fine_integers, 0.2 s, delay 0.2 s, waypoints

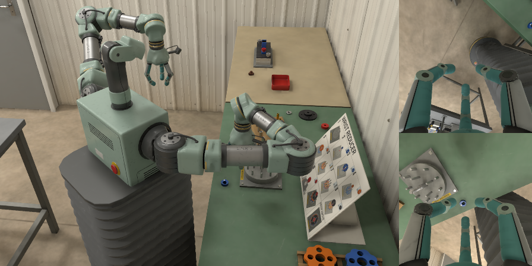R 359 -213 1032, 0 0 -100, -95 32 0, 42, tips 0 -29 147, 25 15 147, -26 14 146. L 355 251 1195, 0 0 -100, 22 -97 0, 45, tips 0 31 147, 27 -15 147, -27 -15 147. Base. Camera -473 -949 1965, 53 61 -59, 74 -67 -4
35863,-21306,103207,18347,-25458,48,4201,0,-2859,14660,2513,1458,14658,-2556,1447,14642,35467,25084,119506,31177,3550,49,4550,0,3074,14694,2660,-1543,14714,-2674,-1517,14688,0,0,0

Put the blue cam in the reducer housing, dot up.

35350,-15238,94418,18388,-25515,15,4280,0,-2877,14659,2515,1433,14652,-2565,1444,14637,35429,25094,119544,31166,3762,53,4528,0,3082,14693,2665,-1556,14708,-2675,-1456,14679,-9,-63,9
